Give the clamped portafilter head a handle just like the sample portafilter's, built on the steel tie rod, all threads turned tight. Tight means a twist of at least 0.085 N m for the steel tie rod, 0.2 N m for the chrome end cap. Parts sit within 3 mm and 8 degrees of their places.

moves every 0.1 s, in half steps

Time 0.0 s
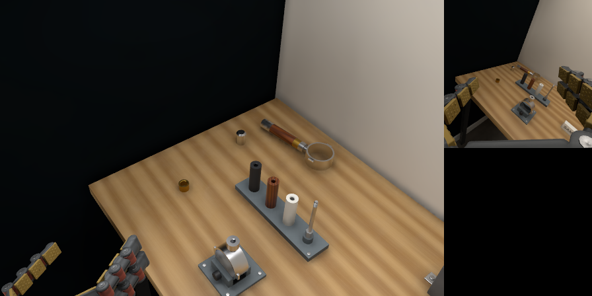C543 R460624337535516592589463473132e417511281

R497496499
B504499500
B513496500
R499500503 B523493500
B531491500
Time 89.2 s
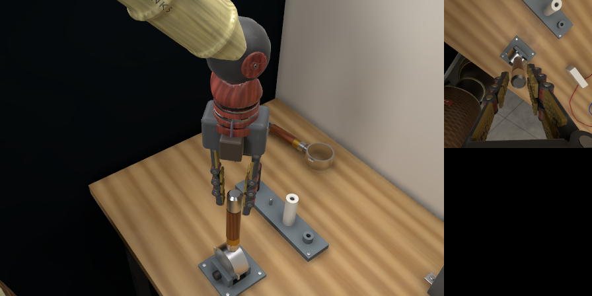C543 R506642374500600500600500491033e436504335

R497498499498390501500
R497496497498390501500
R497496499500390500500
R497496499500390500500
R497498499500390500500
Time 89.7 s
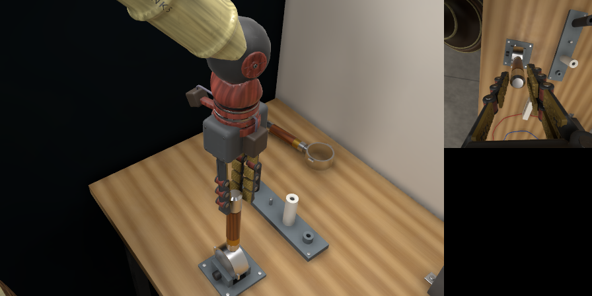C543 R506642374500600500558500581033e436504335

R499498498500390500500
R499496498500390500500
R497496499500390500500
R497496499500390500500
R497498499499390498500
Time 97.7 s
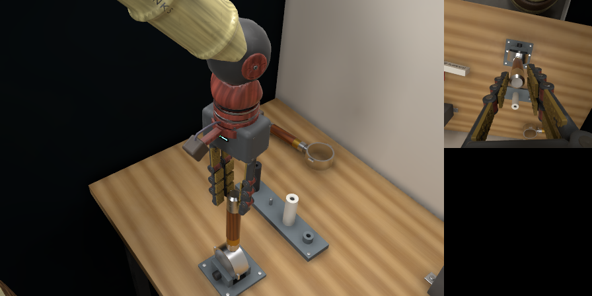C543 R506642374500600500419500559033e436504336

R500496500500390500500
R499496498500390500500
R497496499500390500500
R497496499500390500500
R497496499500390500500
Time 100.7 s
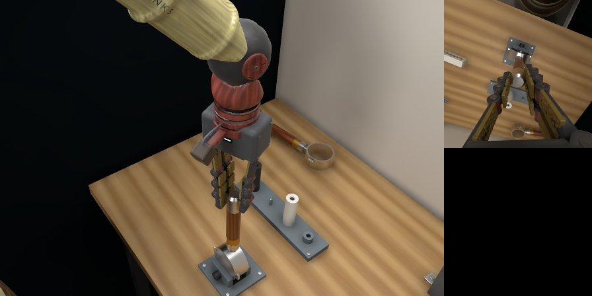C543 R507642374500600500422500563024e436505336

R496498500500612500500
R496498500502612499500
R496498502502610499500
R496498502502610499500
R496498502502610499500
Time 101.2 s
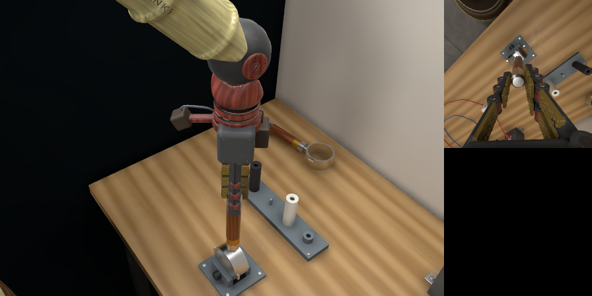C543 R507642374500600499505501600024e436505336

R496498502502610499500
R496498502502610499500
R496498502502610499500
R496498502502610499500
R496498502502610499500
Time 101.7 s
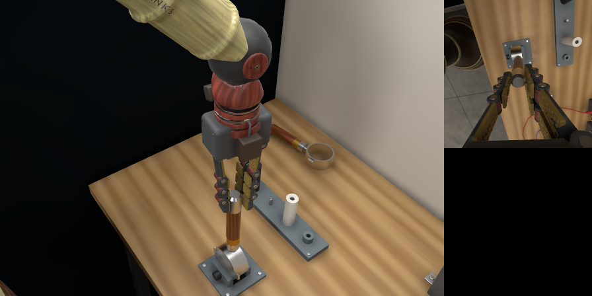C543 R506642374500600499593500537024e436505336

R498498501502610499500
R498498501502610499500
R498498501501610497510
R498498501501610497509
R498498501502604499500
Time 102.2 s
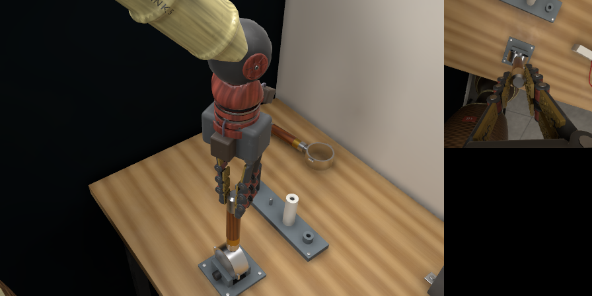C543 R506642374500600500579500439024e436505336

R497498499502564499500
R497498499500522500500
R497496499e508494507
Re510492507
hold
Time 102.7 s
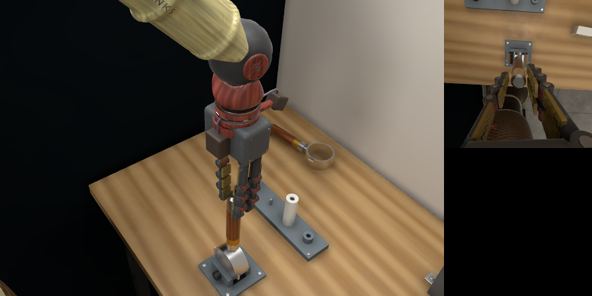C543 R506643374500600500566500425033e437504336

hold
R497496499500454500500
R497496499500408500500
R497498499500392500500
R497498499500390500500
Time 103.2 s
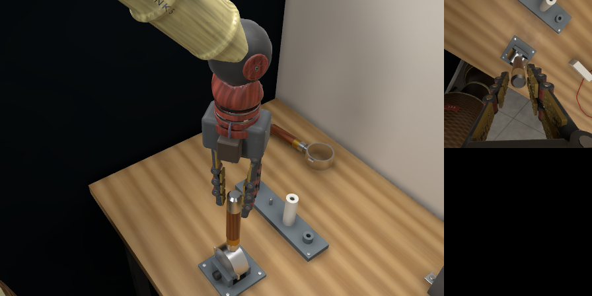C543 R506643374500600500598500480033e437504336

R497496499500390500500
R497496499500390500500
R497496499500390500500
R497496499500390500500
R499496498500390500500
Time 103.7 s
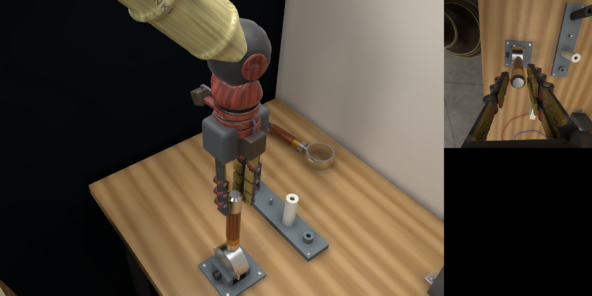C543 R506642374500600500566500575033e436504336

R499498498500390500500
R497498499500390500500
R497496499500390500500
R497496499500390500500
R497496499500390500500
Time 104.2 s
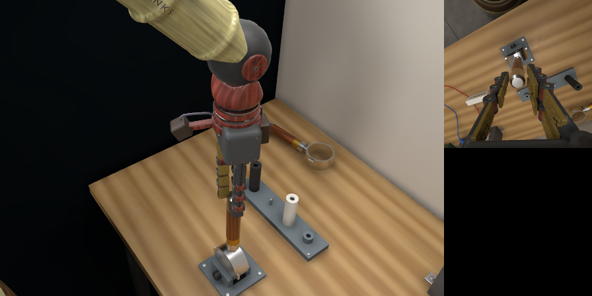C543 R506643374500600500469500595033e436504336

R497496499500390500500
R497496499499390498500
R497498499499390498500
R497498499498390501500
R500496500498390501500
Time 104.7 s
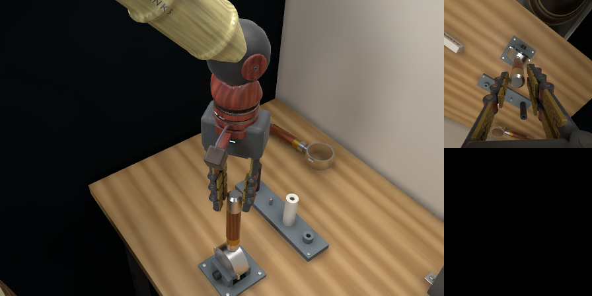C543 R506643374500600500402500521033e436504336

R500496500500390500500
R497498499500390500500
R497498497500390500500
R497496499500390500500
R497496499500390500500
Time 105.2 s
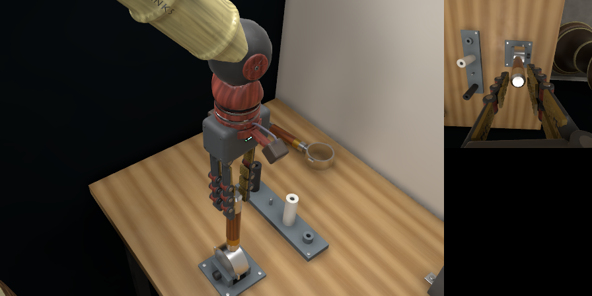C543 R506642374500600500432500427033e436505336

R497498499500390500500
R497498499500390500479
R497496499500390500500
R497496499500398500500
R497496499500436500500
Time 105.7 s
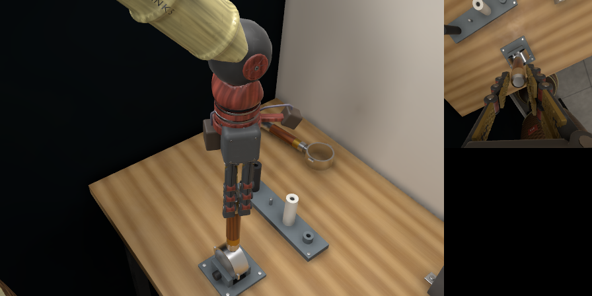C543 R506643374500600500523500403027e436505336

hold
R497496499502496499500
hold
hold
hold
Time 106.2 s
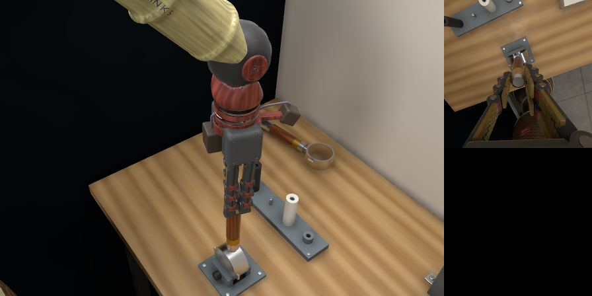C543 R506643374500600500527500404024e436505335

R498496501500546500500
R498496501500594500500
R497496499500610500500
R497496499500610500500
R497496499500610500500
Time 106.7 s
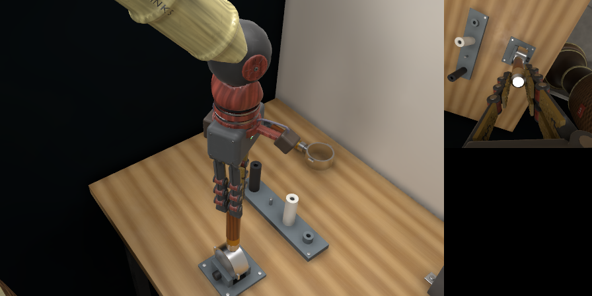C543 R506643374500600500444500417024e436505336

R497496499500610500500
R497496499500610500500
R497496499500610500500
R497496499500610500500
R496496500500610500500
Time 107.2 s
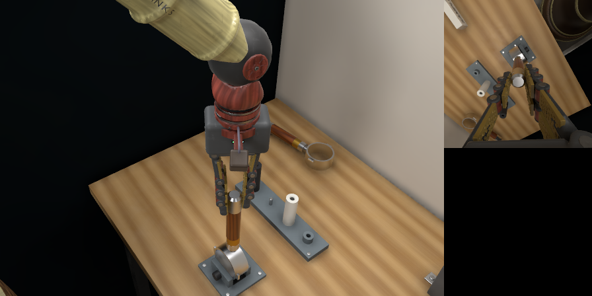C543 R507643374500600500400500506024e436505336

R496496500502610499500
R496496500502610499500
R496496500500610500500
R496496500500610500500
R496496500502612499500
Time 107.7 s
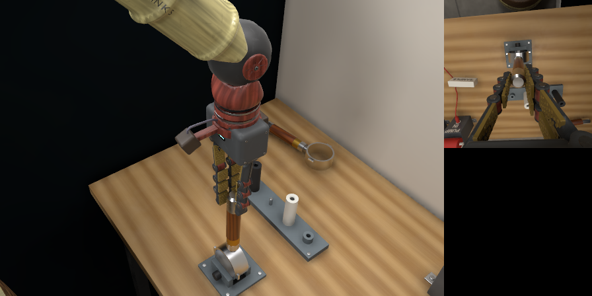C543 R507643373500600499454501589024e436505336

R496496502502612499500
R496498502502612499500
R498498501500612500500
R498498501500612500500
R498498501502612499500
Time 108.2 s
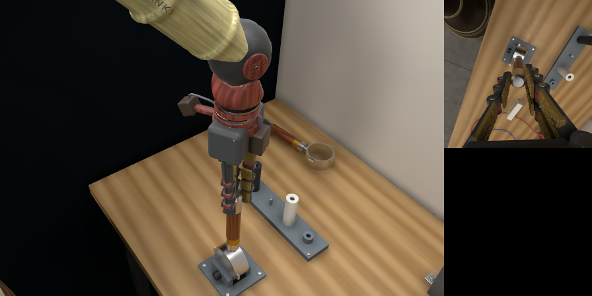C543 R506643373500600499554501584024e436505336

R496498502502612499500
R496498502502612499500
R497498499502612499500
R498496501502610499500
R498498501501612497500
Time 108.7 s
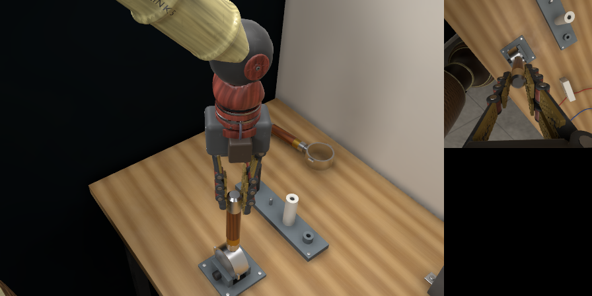C543 R507643374500600500600500497024e437505336

R497498499501612497500
R498496501502612499500
R497498499502604499500
R496498500500566500500
R497496499500524500500
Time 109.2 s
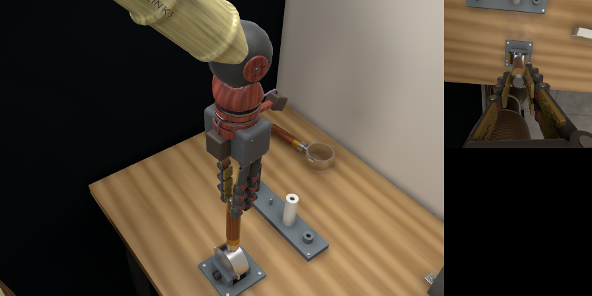C543 R506643374500600500568500427024e436505336

hold
hold
R497496499499502498531
hold
hold
hold
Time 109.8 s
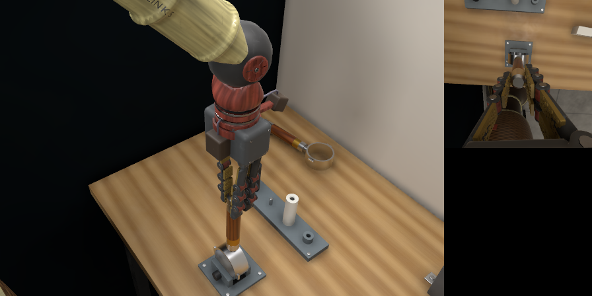C543 R506643374500600500566500425027e436505335

hold
hold
hold
hold
hold
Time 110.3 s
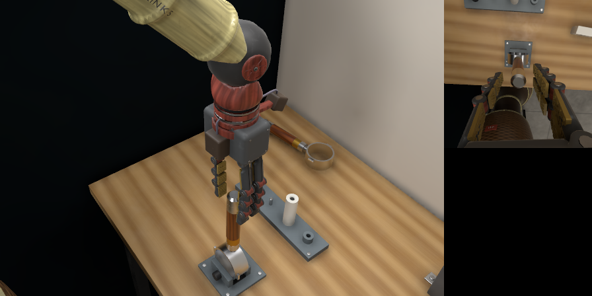C543 R506643374500600500566500425055e436505335

hold
R497492499
R497484499
R497468499
R495448498
R486436493503500497535
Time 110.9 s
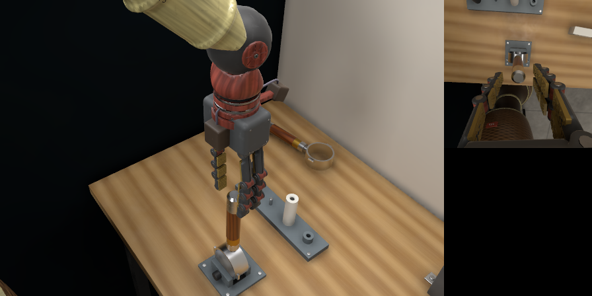C543 R506637374500600500566500425055e433503334

R474434486505500491500
R456438476509500485500
R438446467512498479500
R429460460513500476500
R431470461513500476500
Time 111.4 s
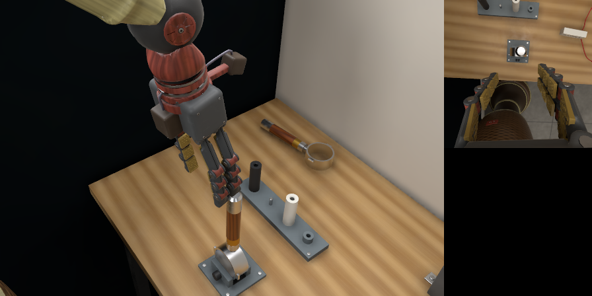C543 R494622367517598509566496425076e407494319

R445480472511500482500
R465486481506500489500
R482492491502500495500
R496496495
R498498496500500500500
